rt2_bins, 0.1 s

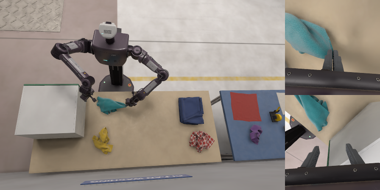R 487 -133 1252, -5 -7 -100, 85 -53 -1, 65. L 419 189 910, 10 -41 -91, 2 91 -41, 2. Base. Camera 927 208 2686, -34 7 -94, -8 99 10

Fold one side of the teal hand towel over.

0 128 129 128 128 128 128 105 128 129 128 128 128 128 254 126 145 134
